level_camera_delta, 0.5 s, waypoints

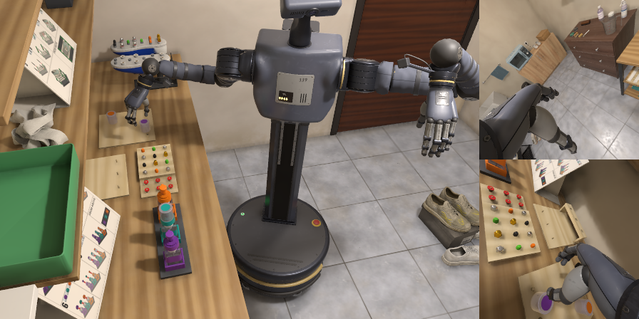R -410 1068 1415, -6 100 6, -58 2 -82, 56, tips 15 11 124, 24 83 126, 6 83 125, -10 40 66, -21 39 60. L 499 713 867, 0 100 0, 15 0 99, 96, tips 15 12 123, 21 -106 124, 4 -106 125, -13 -107 122, -28 -104 102. Base. Camera 1184, 1 68 74, 100 -1 0

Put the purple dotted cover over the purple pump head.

R498526559491509495501t500499500i500499499m500500500r500500500l500500500 L500500500 B500500500
